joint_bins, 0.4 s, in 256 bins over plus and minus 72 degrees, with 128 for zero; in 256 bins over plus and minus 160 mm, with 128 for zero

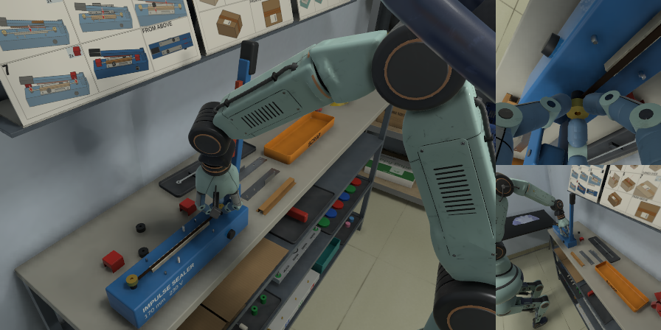R joints -8 10 105 -22 47 15, 473 -2 930, 17 -24 -96, 98 13 15, 14, tips 0 -15 146, 13 6 146, -14 7 146. Torso joints 165. Base. Camera 51 494 1489, 47 -68 -57, -82 -58 1

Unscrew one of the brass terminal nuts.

138 121 139 154 108 33 0 128 129 127 126 127 127 128 127 127 128 128 128 128
